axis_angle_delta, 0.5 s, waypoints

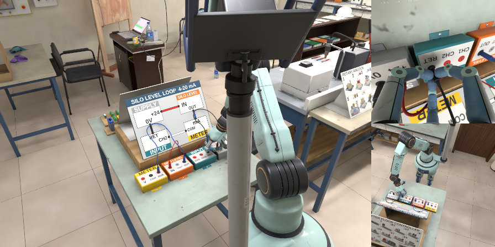R 486 -98 62, 27 30 -92, 55 73 40, 7, tips 0 -8 130, 12 5 132, -12 5 132. Base. Camera -372 534 907, 73 -42 -54, -52 -86 -2

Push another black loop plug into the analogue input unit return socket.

position: -0.1 0.1 0.9; rotation: -0.71 0.71 0.03 10.7; gripper: 1.9; thumb: 0.0 -0.9 0.3; index: 0.3 0.4 0.1; middle: -0.3 0.4 0.0
base: 0.0 0.0 0.0
